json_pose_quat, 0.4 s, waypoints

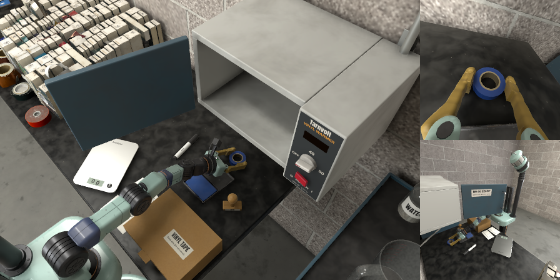R 667 -11 759, 88 -19 -44, -21 -98 0, 57. Camera 143 -479 1795, 39 46 -80, 73 -69 -3
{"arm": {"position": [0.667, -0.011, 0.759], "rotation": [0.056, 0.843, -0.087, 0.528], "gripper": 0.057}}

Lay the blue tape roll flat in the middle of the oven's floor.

{"arm": {"position": [0.660, -0.013, 0.803], "rotation": [0.062, 0.842, -0.097, 0.527], "gripper": 0.050}}
